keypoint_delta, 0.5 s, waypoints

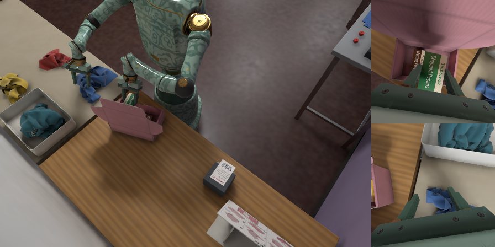R -578 1181 944, -12 91 -40, -96 0 28, 72. L -289 1137 800, -13 92 -37, -93 1 36, 55. Base. Camera 1334, 0 86 50, 100 0 0

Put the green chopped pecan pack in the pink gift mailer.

R500500500500500500500500500 L480544515515495481485497501 B500500500
